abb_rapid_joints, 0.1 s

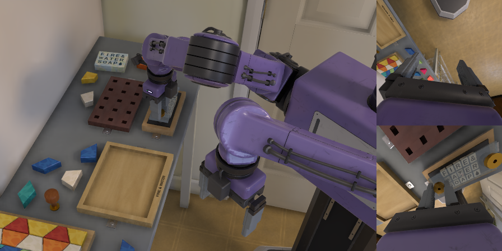R joints 127 -6 -72 136 88 -66 155, 202 -507 65, 0 0 -100, -96 -27 0, 27. L joints 132 5 76 82 99 108 -143, 419 -68 280, 0 0 -100, 0 100 0, 94. Torso joints 728. Camera 821 213 973, -50 -49 -71, -73 68 5
T_ROB_R: MoveAbsJ [127.3,-6.5,-71.9,136.0,87.5,-65.5,154.8], vmax, fine, tool0;
T_ROB_R: g_MoveTo 26.6;
T_ROB_L: MoveAbsJ [132.4,4.9,76.4,81.8,98.5,107.8,-143.2], vmax, fine, tool0;
T_ROB_L: g_MoveTo 94.0;
Set_torso [728.4];

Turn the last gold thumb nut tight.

T_ROB_R: MoveAbsJ [127.3,-6.2,-71.9,135.7,87.2,-65.9,156.9], vmax, fine, tool0;
T_ROB_R: g_MoveTo 20.3;
T_ROB_L: MoveAbsJ [132.4,5.0,76.4,81.9,98.5,107.7,-143.2], vmax, fine, tool0;
